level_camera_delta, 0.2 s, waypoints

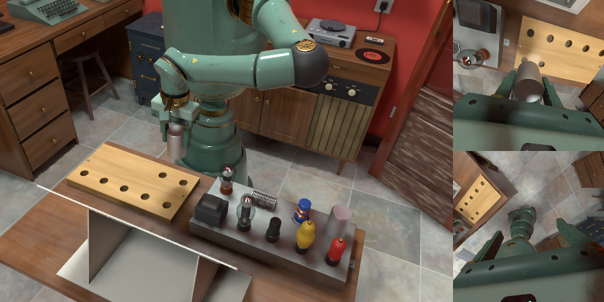R -433 305 1073, 0 100 0, -65 0 76, 110. L -98 602 726, -2 100 0, -92 -2 38, 51. Base. Camera 768, 4 66 75, 100 -6 0

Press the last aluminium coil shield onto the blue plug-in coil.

R500500500500500500500 L551491479500500499490
